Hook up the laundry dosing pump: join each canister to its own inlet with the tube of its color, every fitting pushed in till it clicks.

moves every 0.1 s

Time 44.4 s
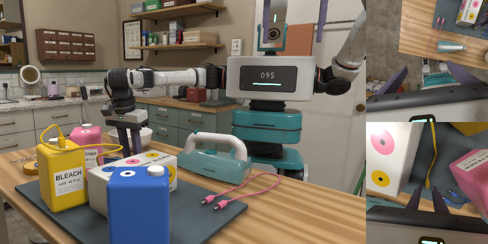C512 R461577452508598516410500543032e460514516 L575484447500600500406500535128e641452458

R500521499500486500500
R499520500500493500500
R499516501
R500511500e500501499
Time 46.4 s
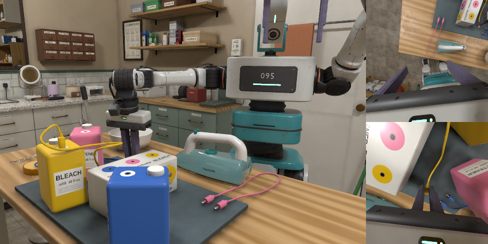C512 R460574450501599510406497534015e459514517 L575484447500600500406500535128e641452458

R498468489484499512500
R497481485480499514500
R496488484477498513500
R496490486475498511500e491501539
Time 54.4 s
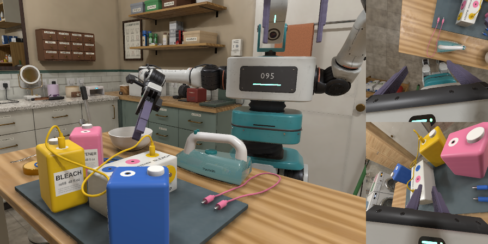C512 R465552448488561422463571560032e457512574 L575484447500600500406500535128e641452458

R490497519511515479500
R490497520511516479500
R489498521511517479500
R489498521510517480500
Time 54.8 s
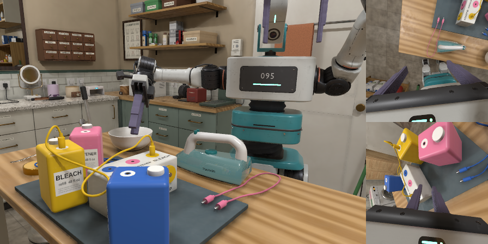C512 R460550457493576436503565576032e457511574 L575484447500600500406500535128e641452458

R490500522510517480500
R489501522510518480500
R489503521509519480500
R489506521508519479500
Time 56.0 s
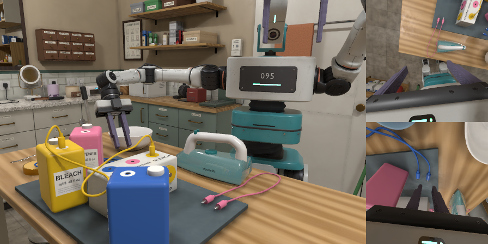C512 R448571477531583454582500557032e458511576 L575484447500600500406500535128e641452458

R500511500
R500504500500500500500
hold
R500500500
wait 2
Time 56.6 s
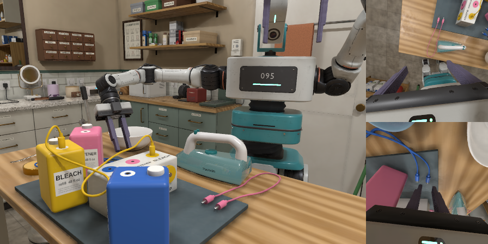C512 R448573477532583454582500557032e458511576 L575484447500600500406500535128e641452458

hold
R501500499
hold
hold
hold
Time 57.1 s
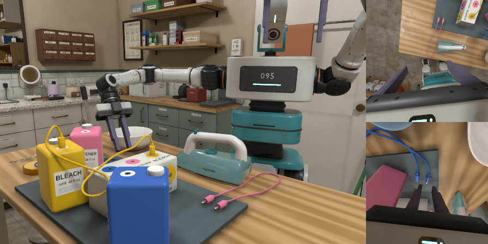C512 R448573477532583454582500557032e458511576 L575484447500600500406500535128e641452458

R500508500
R500517501
R500521501
R500520500
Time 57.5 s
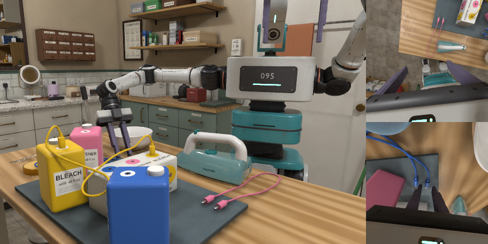C512 R448580477532583454582500557032e457512576 L575484447500600500406500535128e641452458

R500516500
R500511500
R499506500
hold
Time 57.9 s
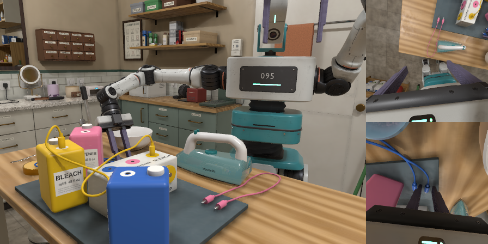C512 R448585477532583454582500557032e457512575 L575484447500600500406500535128e641452458

hold
hold
R500500501500500500468
hold
R501500500
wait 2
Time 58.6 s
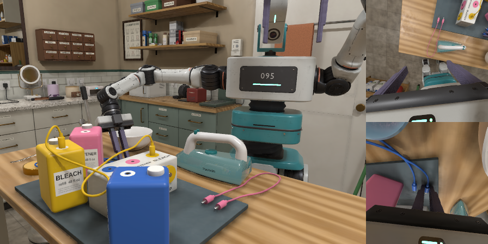C512 R448585477532583454582500557014e457512575 L575484447500600500406500535128e641452458

hold
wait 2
R502488500501499501500
R506475500502498503500
R510465499503497506500
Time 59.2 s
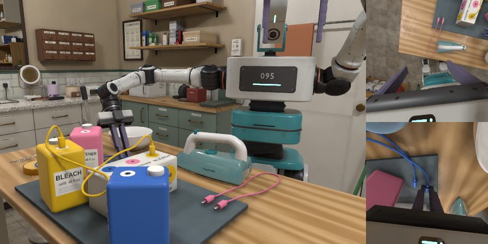C512 R449579477531584455582501558014e457512576 L575484447500600500406500535128e641452458

R513460496503496507500
R514459494503496507500
R515461491504495508500
R517462488505495508500
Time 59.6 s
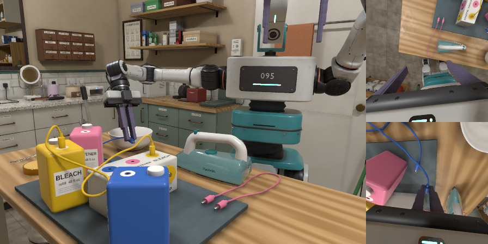C512 R455562474523589461577508563014e457512573 L575484447500600500406500535128e641452458

R519462485505495509500
R522463481505495510500e491498461 Le499500500
R524464479505494510500
R526466477505494510500
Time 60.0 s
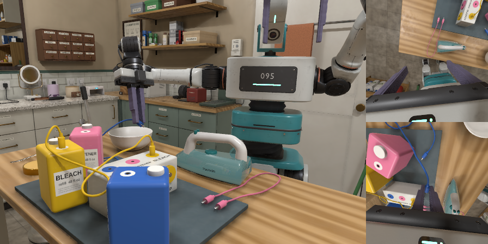C512 R465545467512594469570514570014e453511556 L575484447500600500406500535128e641452458

R528471476505494510500
R528478475505495510500
R528484474504495509500
R530489470504495508500e511481454
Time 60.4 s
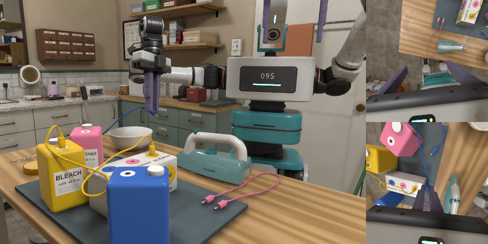C512 R477535456499597477562518576014e454506533 L575484447500600500406500535128e641452458

R533493466504496507500e516471456
R534495462503496507500e521470456
R535496458502496507500e527471455
R534496456502496507500e534474452
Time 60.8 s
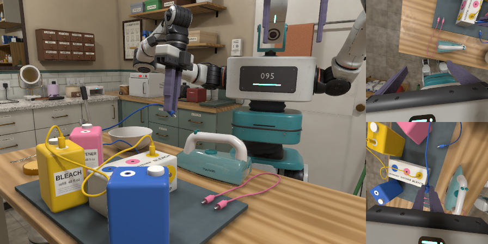C512 R492532440490598483555520581014e464493512 L575484447500600500406500535128e641452458

R531496455503496508500e539480453
R525497457504495509500e544480457
R519498460504493511500e546483462
R509498466505492513500e544489468
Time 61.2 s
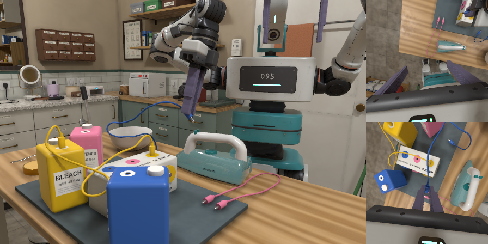C512 R504531422477597489546521586014e484484493 L575484447500600500406500535128e641452458

R497500472506491516500
R485506473508489518500
R475512471510488520500
R468516469510488522500
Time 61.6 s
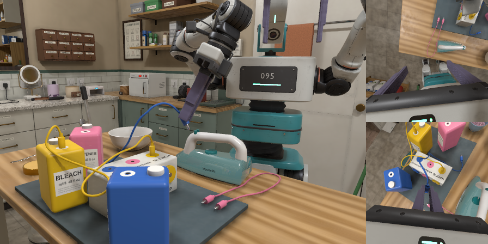C512 R499533409454588495526519595014e503485481 L575484447500600500406500535128e641452458

R464518470510487523500
R463517476510487523500
R463515484510488522500
R457512496509489519500
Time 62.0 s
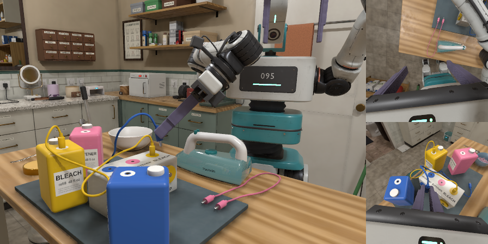C512 R484539399427569496504510599014e516495474 L576484447500600500406500535128e641452458

R451511507508491515500
R454514509506494510500
R464517506503496506500
R479522501502498503500
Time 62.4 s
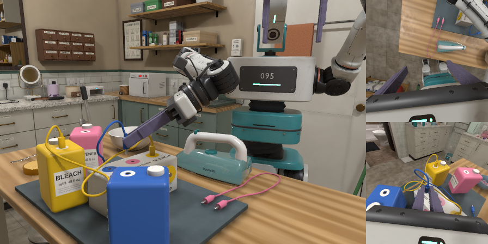C512 R467544401417556494493501600014e503498478 L575484447500600500406500535128e641452458

R489526499
R491520501500500500500
R488511505
R485504508e487494507
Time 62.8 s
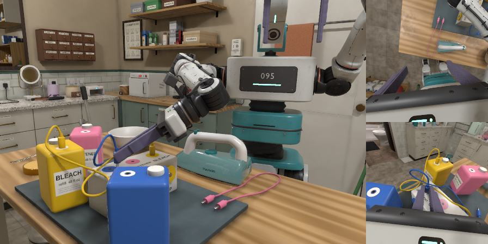C512 R460553401416555493492500600014e500502478 L576484447500600500406500535128e641452458

R485501509e487493507
R486500508
R488500506
R497500501
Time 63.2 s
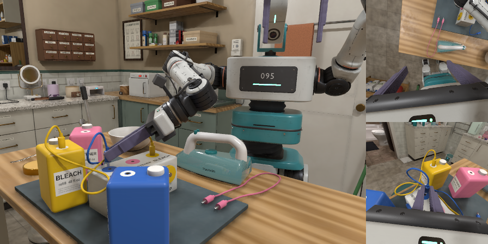C512 R454553405417555493492500600014e495500481 L575484447500600500406500535128e641452458

R507499497
R508499497
R503500499
hold
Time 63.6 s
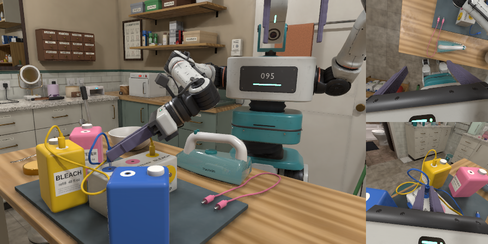C512 R456553404417555494492500600014e496500480 L576484447500600500406500535128e641452458

hold
hold
R499501500501500500500
R499504500
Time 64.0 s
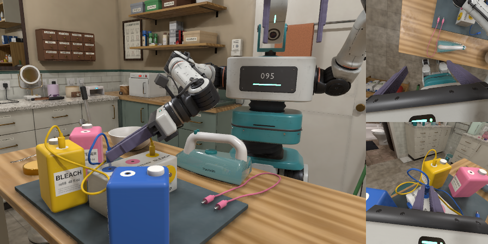C512 R456553404417555494492499600014e496501480 L575484447500600500406500535128e641452458

R499507500
R500508500
R500508500
R500510500500500500500
